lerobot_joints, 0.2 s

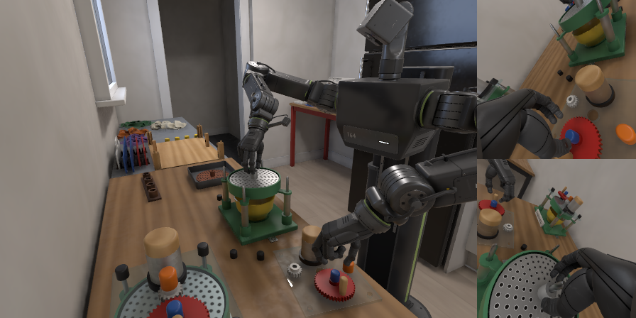R joints 119 47 -120 120 72 -48 54, 500 -117 179, 1 -1 -100, 89 46 0, 31, tips 13 17 104, 20 61 105, 5 61 106, -9 34 53, -18 33 49. L joints 101 60 -116 104 97 -35 -9, 528 217 89, 0 0 -100, -67 74 0, 30, tips 12 -18 104, 20 -61 105, 5 -61 105, -8 -34 55, -18 -33 50. Torso joints 694. Base. Camera 917 503 480, -48 -81 -34, -85 52 -5
{"right_j1.pos": 119.2, "right_j2.pos": 47.1, "right_j3.pos": -120.2, "right_j4.pos": 120.4, "right_j5.pos": 71.9, "right_j6.pos": -47.7, "right_j7.pos": 54.4, "right_grip.pos": 39, "right_thumb_x.pos": 12.6, "right_thumb_y.pos": 17.4, "right_thumb_z.pos": 104.1, "right_index_x.pos": 20.1, "right_index_y.pos": 61.2, "right_index_z.pos": 105.2, "right_middle_x.pos": 5.4, "right_middle_y.pos": 61.3, "right_middle_z.pos": 105.5, "right_ring_x.pos": -8.7, "right_ring_y.pos": 34.0, "right_ring_z.pos": 53.0, "right_little_x.pos": -18.1, "right_little_y.pos": 32.9, "right_little_z.pos": 48.7, "left_j1.pos": 101.0, "left_j2.pos": 60.2, "left_j3.pos": -116.5, "left_j4.pos": 104.1, "left_j5.pos": 97.0, "left_j6.pos": -35.3, "left_j7.pos": -9.0, "left_grip.pos": 37, "left_thumb_x.pos": 12.2, "left_thumb_y.pos": -18.0, "left_thumb_z.pos": 103.9, "left_index_x.pos": 20.4, "left_index_y.pos": -60.5, "left_index_z.pos": 105.2, "left_middle_x.pos": 5.5, "left_middle_y.pos": -60.6, "left_middle_z.pos": 104.8, "left_ring_x.pos": -8.2, "left_ring_y.pos": -34.1, "left_ring_z.pos": 55.1, "left_little_x.pos": -17.7, "left_little_y.pos": -32.8, "left_little_z.pos": 50.2, "t1.pos": 693.9, "forward.pos": 0.0, "left.pos": 0.0, "turn_left.pos": 0.0}

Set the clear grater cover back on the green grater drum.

{"right_j1.pos": 124.5, "right_j2.pos": 47.2, "right_j3.pos": -116.2, "right_j4.pos": 118.9, "right_j5.pos": 82.3, "right_j6.pos": -51.8, "right_j7.pos": 49.8, "right_grip.pos": 39, "right_thumb_x.pos": 12.5, "right_thumb_y.pos": 18.0, "right_thumb_z.pos": 104.1, "right_index_x.pos": 20.1, "right_index_y.pos": 61.0, "right_index_z.pos": 105.2, "right_middle_x.pos": 5.3, "right_middle_y.pos": 61.2, "right_middle_z.pos": 105.5, "right_ring_x.pos": -8.7, "right_ring_y.pos": 34.1, "right_ring_z.pos": 54.9, "right_little_x.pos": -17.7, "right_little_y.pos": 33.2, "right_little_z.pos": 49.0, "left_j1.pos": 101.0, "left_j2.pos": 60.2, "left_j3.pos": -116.5, "left_j4.pos": 104.1, "left_j5.pos": 97.0, "left_j6.pos": -35.3, "left_j7.pos": -9.0, "left_grip.pos": 37, "left_thumb_x.pos": 12.5, "left_thumb_y.pos": -17.4, "left_thumb_z.pos": 103.9, "left_index_x.pos": 20.3, "left_index_y.pos": -60.6, "left_index_z.pos": 105.2, "left_middle_x.pos": 5.4, "left_middle_y.pos": -60.9, "left_middle_z.pos": 104.8, "left_ring_x.pos": -8.2, "left_ring_y.pos": -34.1, "left_ring_z.pos": 54.6, "left_little_x.pos": -17.5, "left_little_y.pos": -32.8, "left_little_z.pos": 50.2, "t1.pos": 693.9, "forward.pos": 0.3, "left.pos": 0.0, "turn_left.pos": 0.0}
